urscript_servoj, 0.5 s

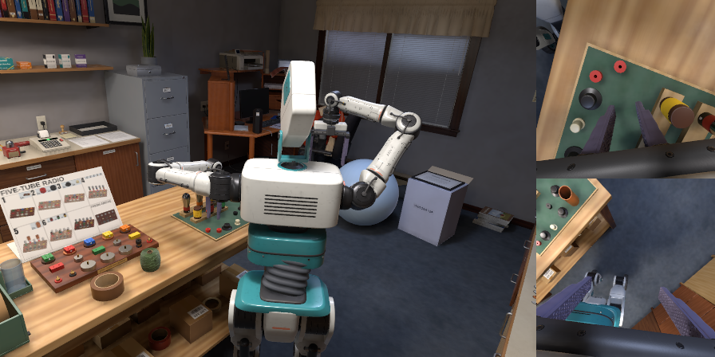R joints 148 36 -108 102 -42 98 -117, 341 -150 406, 0 0 -100, 0 -100 0, 128. L joints 80 65 -91 103 -96 82 31, 441 346 56, 0 0 -100, 13 99 0, 39. Torso joints 381. Base. Camera -1086 44 884, 93 3 -37, 5 -100 5
servoj([2.5847, 0.6197, -1.8906, 1.7873, -0.7261, 1.7174, -2.0466]) # right
rq_move(0) # right
servoj([1.3999, 1.1339, -1.5826, 1.7943, -1.6790, 1.4273, 0.5365]) # left
rq_move(178) # left
set_torso([0.381])
set_base([0.000, 0.000, 0.0000])

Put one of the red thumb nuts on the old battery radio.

servoj([1.4282, 1.1579, -1.5624, 1.8516, -1.6601, 1.4718, 0.5656]) # left
set_base([0.000, 0.000, -0.0001])
